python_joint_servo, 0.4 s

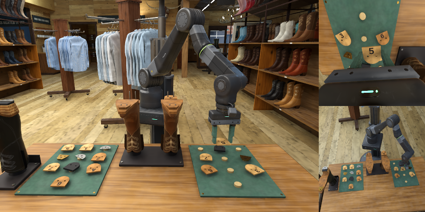R joints -55 54 71 0 55 33, 454 440 840, 0 0 -100, 37 -93 0, 54. Torso joints 436. Base. Camera 1266 435 1209, -92 -29 -28, -30 95 -1
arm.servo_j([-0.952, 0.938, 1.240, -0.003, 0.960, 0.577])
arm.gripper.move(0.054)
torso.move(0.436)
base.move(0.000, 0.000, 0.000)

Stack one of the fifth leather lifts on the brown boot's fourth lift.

arm.servo_j([-0.917, 0.719, 1.382, -0.004, 1.042, 0.578])
arm.gripper.move(0.044)
